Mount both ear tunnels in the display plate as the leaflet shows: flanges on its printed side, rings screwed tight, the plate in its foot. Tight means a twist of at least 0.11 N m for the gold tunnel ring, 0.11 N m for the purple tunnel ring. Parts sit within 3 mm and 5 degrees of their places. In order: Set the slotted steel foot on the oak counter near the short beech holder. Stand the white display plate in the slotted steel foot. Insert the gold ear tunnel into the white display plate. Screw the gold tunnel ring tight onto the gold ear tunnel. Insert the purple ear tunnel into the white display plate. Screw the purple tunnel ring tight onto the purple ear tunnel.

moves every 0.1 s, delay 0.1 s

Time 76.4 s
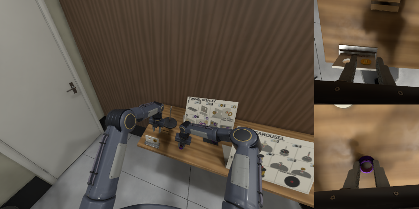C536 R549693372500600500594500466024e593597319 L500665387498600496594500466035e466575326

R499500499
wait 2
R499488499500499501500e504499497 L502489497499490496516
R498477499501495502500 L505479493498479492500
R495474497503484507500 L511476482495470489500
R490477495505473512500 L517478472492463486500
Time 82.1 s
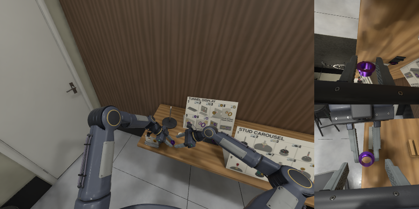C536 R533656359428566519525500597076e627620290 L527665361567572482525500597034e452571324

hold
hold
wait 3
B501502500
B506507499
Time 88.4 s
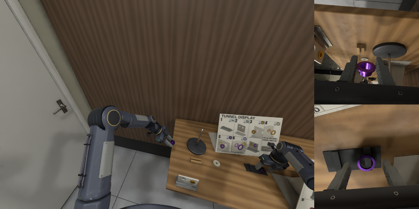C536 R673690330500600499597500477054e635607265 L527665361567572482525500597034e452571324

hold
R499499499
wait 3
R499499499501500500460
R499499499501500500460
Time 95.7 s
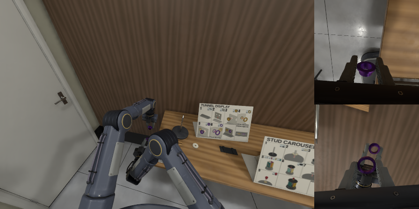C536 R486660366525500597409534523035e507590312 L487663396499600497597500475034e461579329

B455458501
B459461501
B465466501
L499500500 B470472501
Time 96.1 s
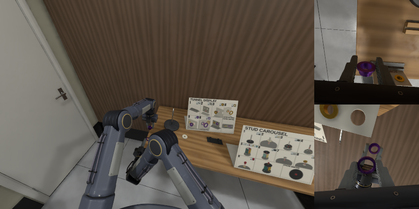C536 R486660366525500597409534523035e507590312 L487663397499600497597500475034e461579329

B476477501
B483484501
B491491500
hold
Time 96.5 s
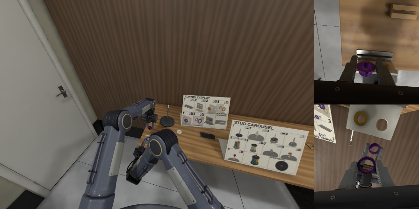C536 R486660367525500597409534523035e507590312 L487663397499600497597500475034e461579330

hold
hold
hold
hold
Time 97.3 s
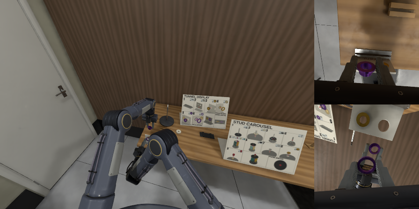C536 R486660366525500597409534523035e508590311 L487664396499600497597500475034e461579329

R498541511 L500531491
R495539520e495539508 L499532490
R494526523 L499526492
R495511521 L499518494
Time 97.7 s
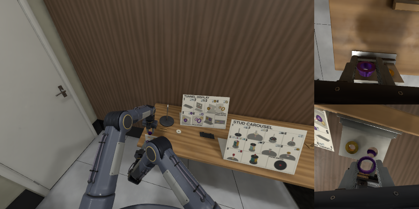C536 R485676371525500597409534524035e504605314 L487676393499600497597500475034e461581330

R497503512 L500509496
hold
hold
hold
hold
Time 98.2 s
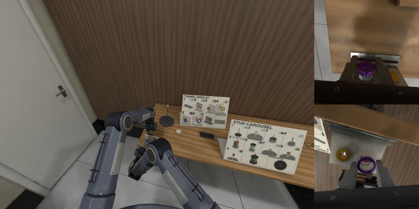C536 R483679377525500597409534523035e504609315 L487681392499600497597500475034e461583331

R501498502 L500499496500499500500
R502498505 L500499494
R503499506500499500500 L500498494500499500500
R504499505 L500498495
L500499495
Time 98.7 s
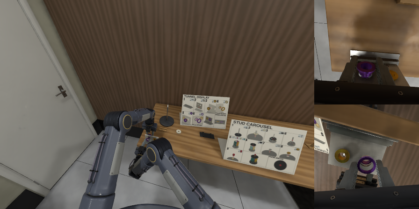C536 R484679379524500597409534523035e504609315 L487681390499600497597500476034e461581330

R501499500 L500499496
L500499496
L500499496
L500499497
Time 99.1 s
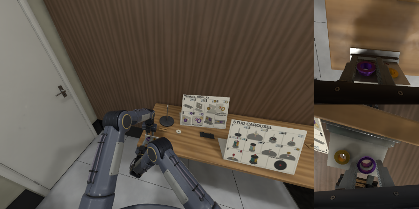C536 R484679380524500597409534522035e505609315 L486681389499600497597500477034e460580330

hold
hold
R501499500 L500499498
R501499501 L499499496
R501499501 L499499495
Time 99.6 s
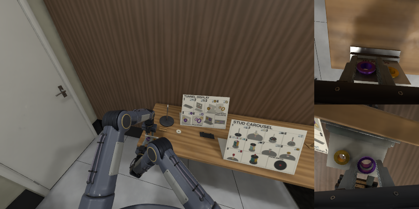C536 R484679380524500597409534522035e505609315 L486681388499600497597500476034e460580329

R501499501 L500499496
R502499503 L500499497
R502499504
R502499502
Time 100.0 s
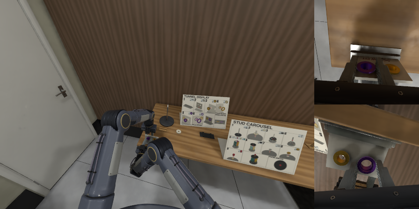C536 R484679382524500597409534522035e505609316 L486681387499600497597500476034e460579329

hold
L501499498
hold
R501499500501500503500
R501499500504500516500e507505506
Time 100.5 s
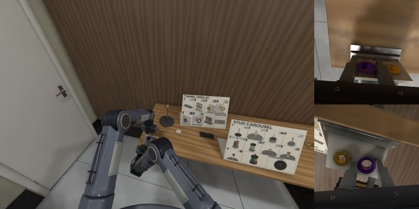C536 R485679382524500597409534522035e505609316 L486681387499600497597500477034e460579329

R501499500508500530500
R501499500510500541500
R501499500512500548500
R501499500513500549500e511505507
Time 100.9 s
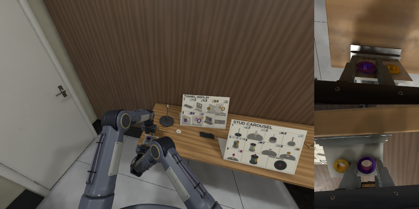C536 R484679382524500597403495524035e509611318 L486681387499600497597500476034e460579329

R501499500513500549500e504504503
R501499500513500550500e504501502
R501500500512500550500e501502501
R501500500512500550500e501502501
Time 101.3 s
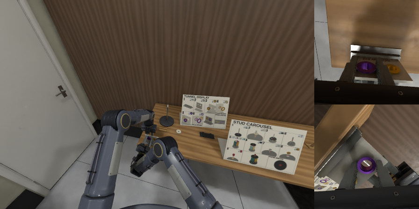C536 R485679382524500597433427516035e511612320 L486681387499600497597500476034e460579329

R501499500512501550500e501502501
R501499500512501550500e498500499
R501499500513500550500e501499500
R501499500513500551500e502500501
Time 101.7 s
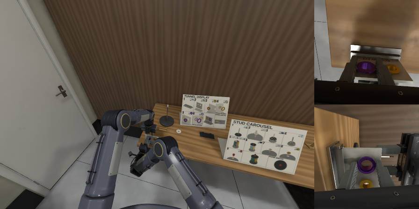C536 R485679382524500597500400500035e511612320 L486681387499600497597500476034e460578329

R501500500512500550500e502500501
R501499500513500550500e499502500
R501499500513500549500e500501500
R501499500512500549500e499501500
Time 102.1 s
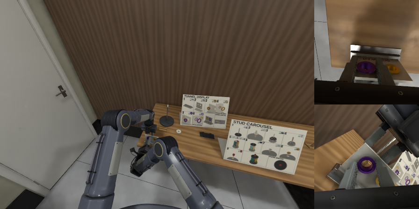C536 R485679382524500597568428483035e511612320 L486681387499600497597500476034e460578329

R501499500512500548500e503502502
R501499500511500544500
R501499500509500537514
R501499500506500522507
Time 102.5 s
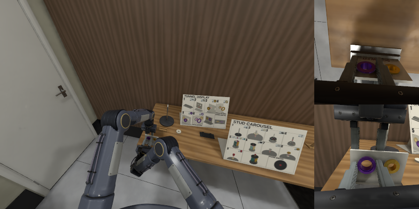C536 R485679382524500597597493476035e513613321 L486681387499600497597500476034e460578329

R501499500502500508500
hold
R500499499499500497500
R500500498496500484500
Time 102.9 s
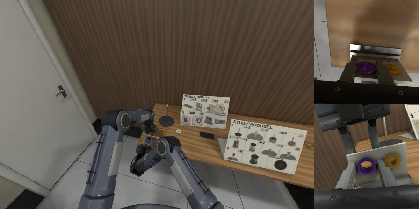C536 R485679382524500597596514476042e515614322 L486681387499600496597500476034e460578329

R500499498493500469500
R500499497490500458500
R500499497488500452500
R500499498487500451500e485494490
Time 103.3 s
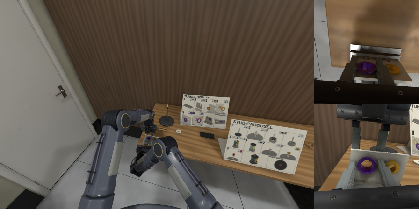C536 R484679382524500597593471477042e510612319 L486681387499600497597500477034e460578329

R500499498487500450500
R501499498488500450500
R501499499488500450500
R501499499487501450500e487497489
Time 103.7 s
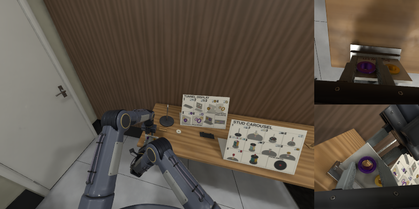C536 R484679381523500597547413489042e503609314 L486681387499600497597500477034e460579329

R501499499487501449500
R501499499487500450500
R500499499487500450500e490498490
R501499499488500450500
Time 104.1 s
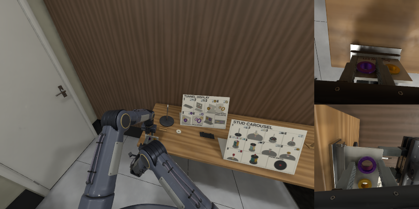C536 R484679382524500597474404507042e497607309 L486681387499600497597500477034e460579329

R501499499488500450500
R500499499488500450500
R501499499487500450500e491501491
R501500498487500450500
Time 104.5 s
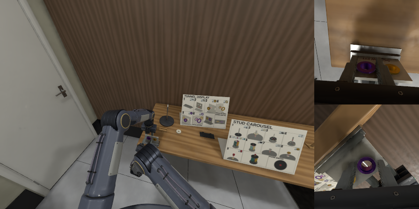C536 R484679382524500597416450520042e492607304 L486681387499600497597500477034e460578329

R501499499487500450500
R501499499488500450500e493502492
R500499499488500451500
R501499499487500450500
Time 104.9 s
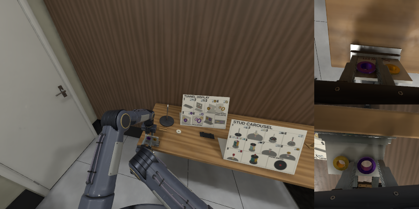C536 R484679382524500597406525523042e489607300 L486681387499600497597500477034e460579329

R501499499487500449500
R501499499488500450500
R500499499487500449500e495503494
R501499500487500450500
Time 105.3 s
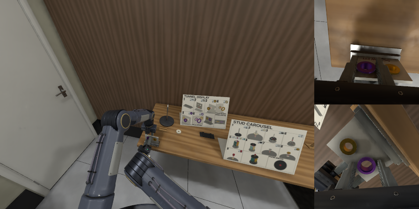C536 R484679382524500597451586512042e485608295 L486681387499600497597500477034e460579329

R501499501488500451500e500501500
R501499500489500455500
R502499501490500462500
R501499500494500478500
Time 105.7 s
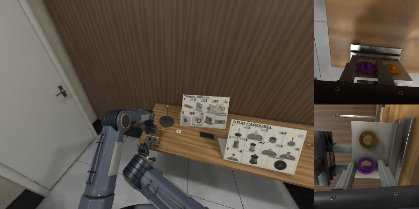C536 R485679382524500597521598495042e484609294 L486681387499600497597500477034e460579329

R501499499498500492500
hold
R501499499500500500460
R501499499500500500460
R501499499500500501460
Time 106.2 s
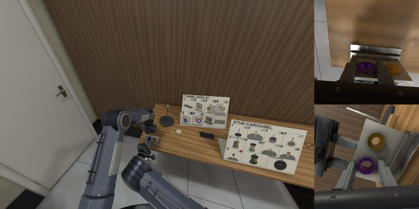C536 R485679383524500597540591490042e484609293 L486681387499600497597500477034e460579329

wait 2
R501500499500500500490
R501499499500500500490
R501499499500500500490
hold
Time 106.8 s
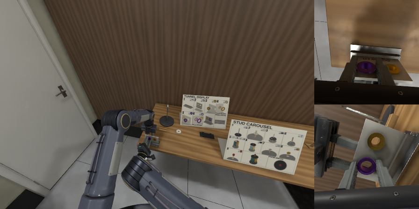C536 R485679383524500597540591490035e484609293 L486681387499600497597500477034e460579329

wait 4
R501499499504500516500
R501499499509500532500e505501508
R501499499511500542500
R501499499512500548500
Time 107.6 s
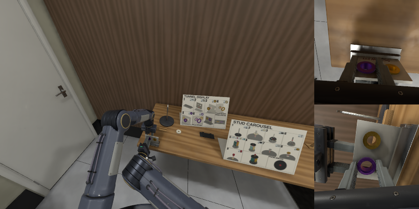C536 R485679383524500597518598496035e485609294 L486681387499600497597500477034e460579329

R501499499512500550500
R501499499513500550500
R501499499513500551500e509500512
R501499499513500551500
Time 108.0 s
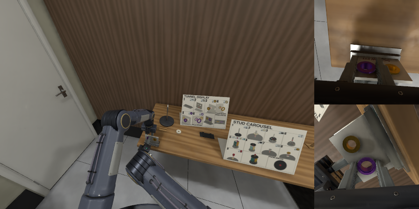C536 R485679383523500597448584513035e487608297 L486681387499600497597500477034e460579329

R501499499513501551500
R500499499512501550500
R500499499512500549500e510499511
R501499499513500550500
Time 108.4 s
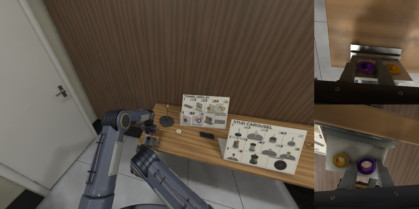C536 R485679383524500597405521523035e491607302 L486681387499600497597500476034e460579329

R501500499513500551500
R501499499513500551500e512502513
R501499499513500551500
R501499499512501551500
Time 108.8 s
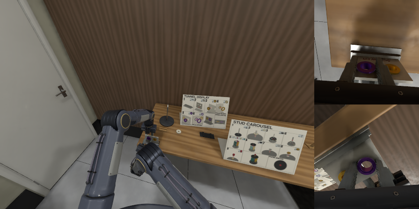C536 R485679383523500597418446520035e495607307 L486681387499600497597500476034e460579329

R501500499512501551500
R501499499513500551500e513504512
R501499499513500551500
R501499499513500550500e515506513
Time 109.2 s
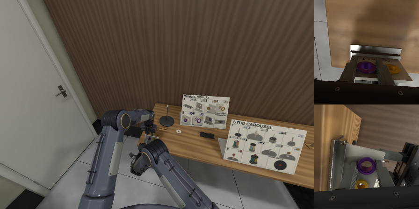C536 R485679383524500597479402505035e500608312 L486681387499600497597500476034e460579329

R500499499512500550500
R500500499513500551500
R501499499513500550500e516508512
R501499499513500551500
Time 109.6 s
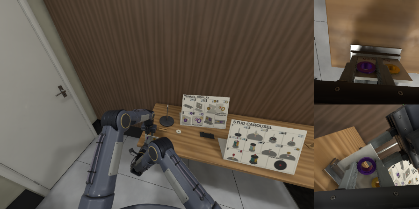C536 R485679383524500597551415487035e506610317 L485681387499600497597500476034e460579329

R501499499512500550500e512505508
R501499499512500550500
R500499499512500545500
R501499499510500538514
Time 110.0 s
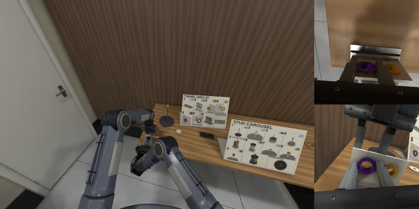C536 R485679383524500597594476477035e512612321 L486681387499600496597500476034e460578329

R501500499506500523507
R501500499502500508500
hold
R500499499500500500500
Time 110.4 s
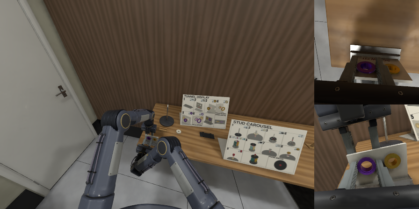C536 R485679383524500597596513476037e515615323 L486681387499600497597500476034e460578329

hold
R501499499500500498500
R501499499496500484500
R500499498492500469500
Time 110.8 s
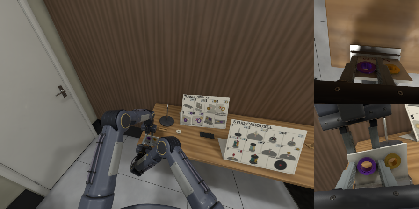C536 R485679383524500597597509476042e515615323 L486681387499600497597500477034e460578329

R500499497489500458500
R500499497488500453500
R500499497488500451500
R501499498488500450500
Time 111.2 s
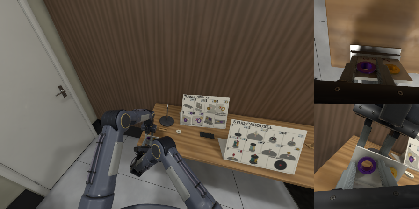C536 R484679382524500597581445480042e509611318 L486681387499600497597500477034e460578329

R501499499488500451500
R501499499487501450500e488496490
R501499498487501450500
R501499499487500450500
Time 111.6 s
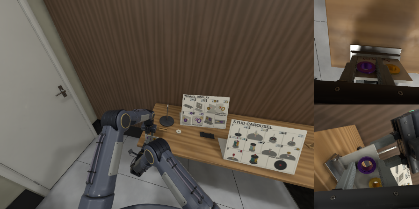C536 R485679382524500597522402495042e502608313 L486681387499600497597500477034e460578329

R500499499487500449500
R500500498488500449500e489500490
R501499498488500451500
R501499499487500450500
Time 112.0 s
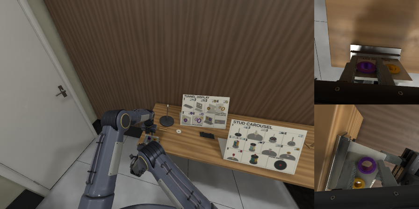C536 R484679382524500597448415513042e496607308 L486681387499600497597500476034e460579329

R501499499487500450500
R501499499487500449500
R501500499488500449500e492502491
R500500499488500450500
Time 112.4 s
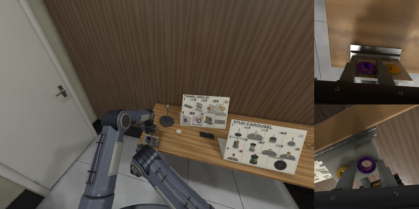C536 R485679382524500597405477523042e492606303 L486681387499600497597500477034e460579329

R501499499487500449500
R500498498487500450500
R501499498488500450500
R501499499488500450500e495504495
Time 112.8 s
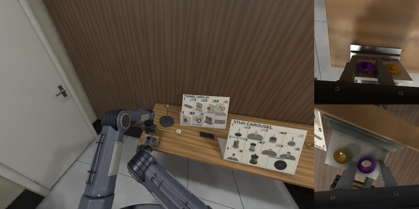C536 R484679382524500597417552520042e488607298 L486681387499600497597500477034e460578329

R501499499487500449500
R501499500487500449500
R501500500487500450500
R501499500488500451500e499502499
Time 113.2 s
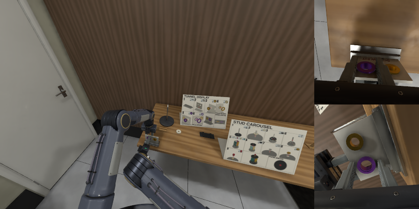C536 R485679382524500597478597506042e485608295 L486681387499600497597500477034e460579329

R501499500489500456500
R502499501491500463500
R500499500494500478500
R500499499498500493500
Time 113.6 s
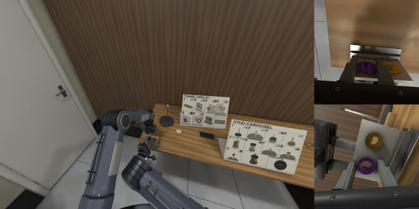C536 R485679383524500597537592491042e484609293 L486681387499600497597500477034e460579329

hold
R501499499500500500460
R501499499500500500460
R501499499500500501460
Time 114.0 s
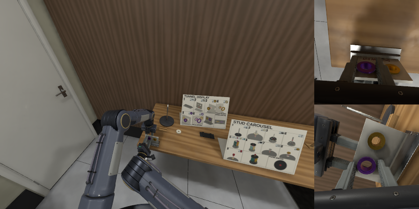C536 R485679383524500597540591490041e484609293 L486681387499600497597500477034e460579329

R501499499500500501464
hold
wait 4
R501499499504500516500
R501499499508500532500e506499509
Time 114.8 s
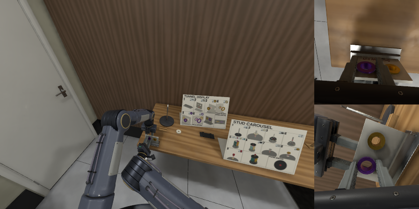C536 R485679383524500597539591490035e484609293 L486681387499600496597500477034e460579329

R501499499511500542500
R501499499512500548500
R501499499513500551500
R501499499513500552500
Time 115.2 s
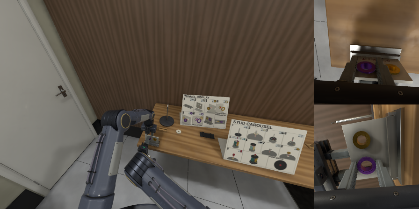C536 R485679383524500597483598504035e486608296 L486681387499600497597500477034e460579329

R501500499513500550500e509499511
R501500499513500551500
R501500499513500551500
R501499499512500550500
